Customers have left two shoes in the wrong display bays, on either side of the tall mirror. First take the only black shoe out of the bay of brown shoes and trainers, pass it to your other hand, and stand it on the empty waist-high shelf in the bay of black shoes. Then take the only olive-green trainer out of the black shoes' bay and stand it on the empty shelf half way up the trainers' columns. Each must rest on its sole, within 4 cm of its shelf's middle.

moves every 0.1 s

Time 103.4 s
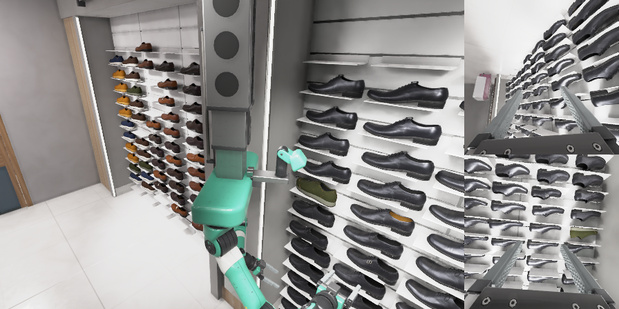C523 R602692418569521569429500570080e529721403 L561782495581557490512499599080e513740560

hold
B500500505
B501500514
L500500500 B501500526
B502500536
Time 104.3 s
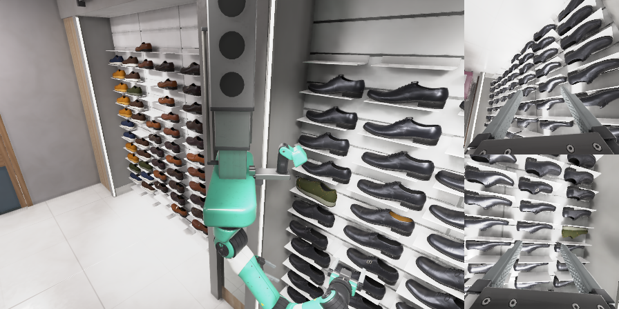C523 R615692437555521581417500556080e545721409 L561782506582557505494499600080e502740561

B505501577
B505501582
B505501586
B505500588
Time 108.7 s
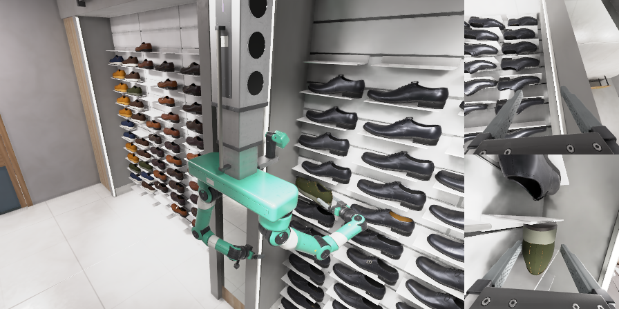C523 R632699561468504595405500468080e600712478 L539782544555557561426499568080e458740543

R491498530503496502500
R490498530503497501500
R489498528
R490499526502499501500
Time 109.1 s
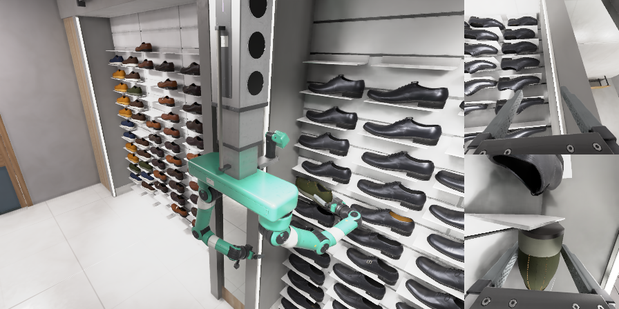C523 R629698570465501594406500465080e600709483 L539782544555557561426499568080e458740543

R491499523501499501500
R494500517501499501500
hold
hold
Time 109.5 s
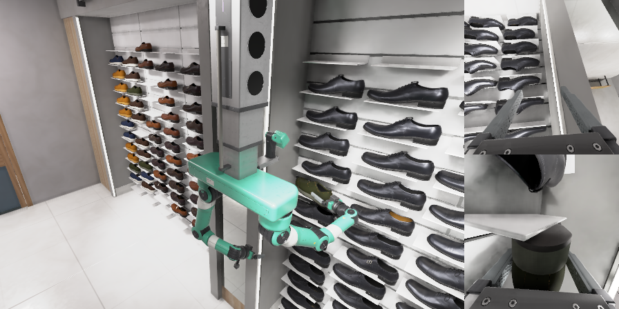C523 R627698575464500593407500464080e599707487 L539782544555557561426499568080e458740543

hold
hold
R499500502500499500500
R499500505500499500460
R499500505500498500460
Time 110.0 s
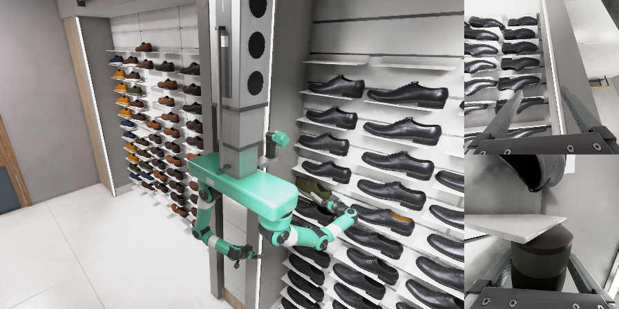C523 R627698576463500593407500463080e599707487 L539782544555557561426499568080e458740543

R499500504500499500460
R500500501500499500460
R500500501500500500490
R500500501500500499490
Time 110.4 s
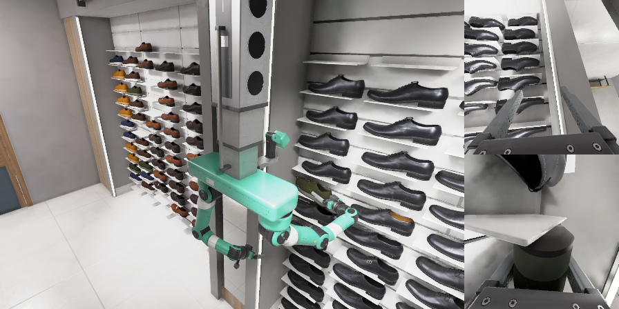C523 R627698576463500593407500463067e600705488 L539782544555557561426499568080e458740543

R500500501500500499490
R500500501500500499490
hold
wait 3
R499496500
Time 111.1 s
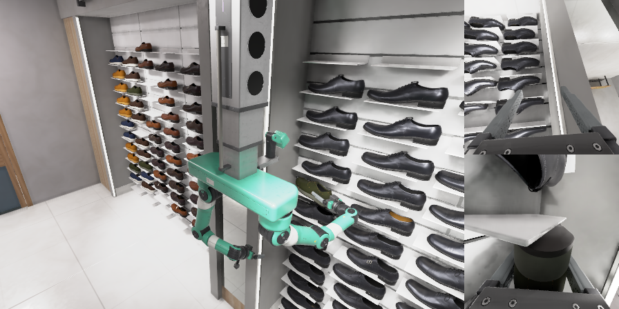C523 R627698576462500593407500462066e600705488 L539782544555557561426499568080e458740543

R498492499499501499500
R497488498
R496487497
R498489497
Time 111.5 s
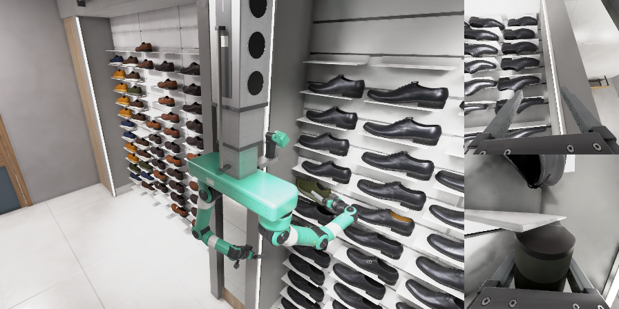C523 R626696576463501593407501463065e599706488 L539782544555557561426499568080e458740543

hold
R500496499501500501490
hold
hold
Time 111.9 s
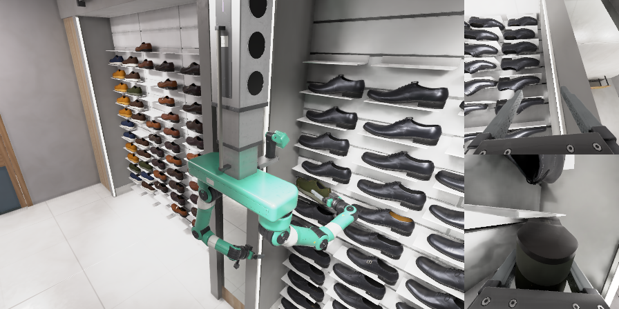C523 R626695576463501593407501463064e599707487 L539782544555557561426499568080e458740543

hold
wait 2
R500498499501500501500
R500496499503500502500
R500495499504500503500
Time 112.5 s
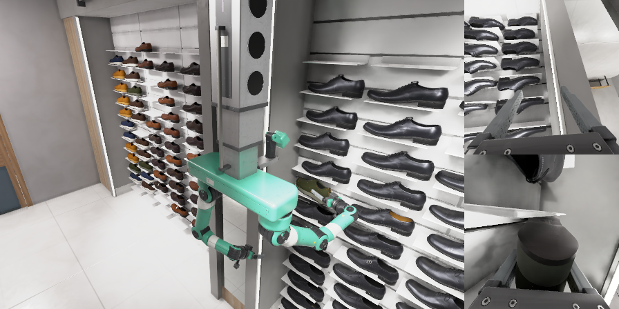C523 R626694575463499593407500463063e599707487 L539782544555557561426499568080e458740543

R500495499505500503500
R500495498505500503500
R499495498505500503500
R499494499
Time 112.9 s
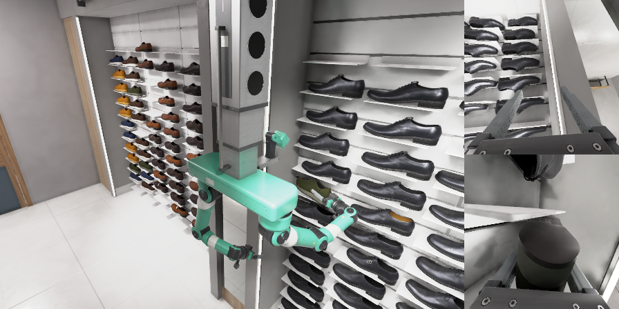C523 R626693575463496593407499463062e599708487 L539782544555557561426499568080e458740543

hold
hold
hold
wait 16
R495495494
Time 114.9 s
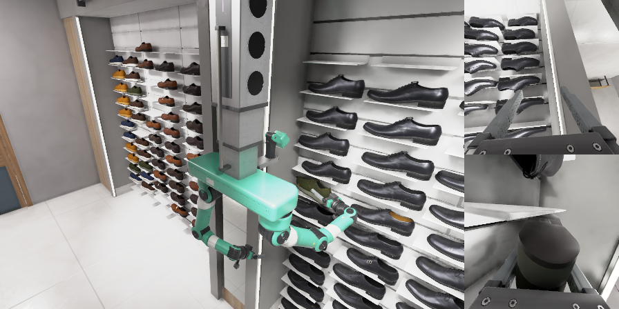C523 R625693575463494593407499463062e599708487 L539782544555557561426499568080e458740543

R490494488
R482493479
R476493472
R470494464
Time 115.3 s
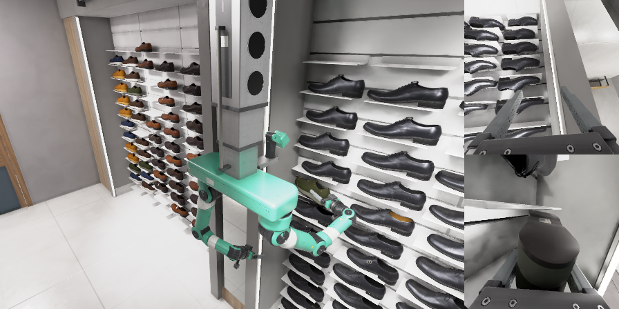C523 R621692570464495593407499463062e596714484 L539782544555557561426499568080e458740543

R464497457
R461501453
R459505452
R461510454503500501500
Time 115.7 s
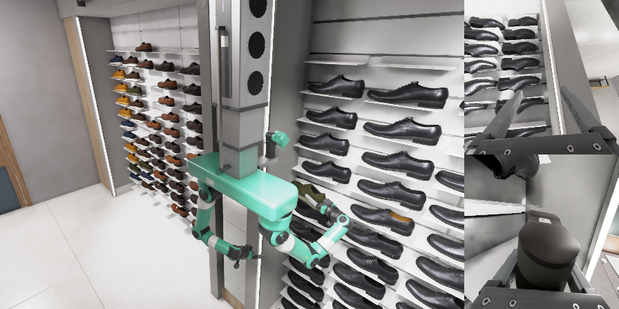C523 R611692557464495593407499464062e588725476 L539782544555557561426499568080e458740543

R463515457
R466521460503501501500
R469526463
R471529465502502500500
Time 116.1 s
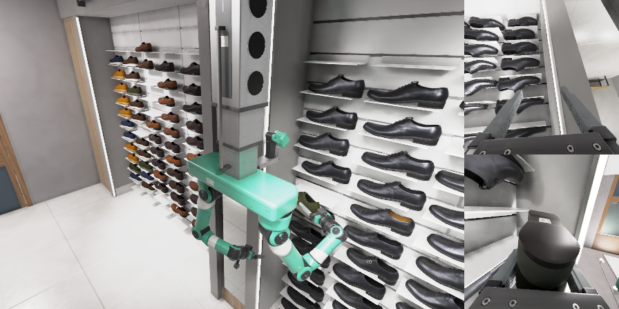C523 R600698545465494593407499465062e577734468 L539782544555557561426499568080e458740543

R472531466502502500500
R472533467502503500500
R472533467
R472533467503502501500
